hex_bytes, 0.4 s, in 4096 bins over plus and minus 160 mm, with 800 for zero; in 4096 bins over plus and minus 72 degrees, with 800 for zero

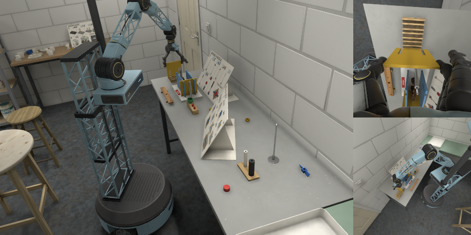R -119 860 2295, 0 100 0, 97 0 26, 126, tips 0 -77 176, 30 97 175, 0 72 178, -30 108 170. Base. Camera 1034, -6 52 85, 99 11 0

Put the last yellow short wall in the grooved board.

74A81E57A8008008004628008008008007EA80C800800800800800800800800800
